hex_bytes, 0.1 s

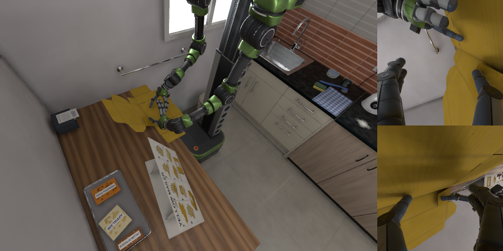R -120 957 816, -21 55 -81, 84 -32 -43, 111, tips 0 -65 145, 12 63 147, -12 63 147. L -131 895 737, -58 4 81, -39 87 -32, 126, tips 0 73 145, 12 -74 147, -12 -74 147. Base. Camera 1834, 9 81 58, 99 -11 0

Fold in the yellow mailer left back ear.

8008008008008008000638008008008008008008008008007FB7F780380C802801000800812804800800800800800800800800800
